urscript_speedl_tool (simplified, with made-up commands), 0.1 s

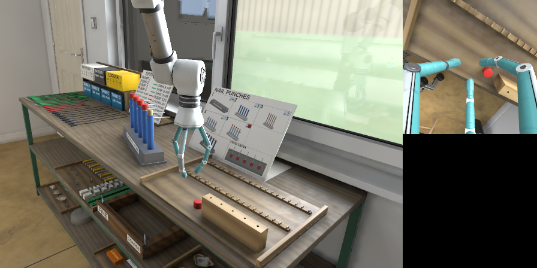R -24 409 800, 0 100 -1, 68 -1 -73, 41, tips 0 -27 200, 23 14 199, -23 14 199. Base. Camera 509, 1 34 94, 100 -4 0

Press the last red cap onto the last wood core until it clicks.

speedl(in_tool([-0.031, 0.139, 0.082, 0.03, -0.01, 0.00]), a=5)
rq_move(196)
set_thumb([0.000, 0.000, 0.000])
set_index([0.000, 0.000, 0.000])
set_middle([0.000, 0.000, 0.000])
set_base([0.000, 0.000, 0.00])
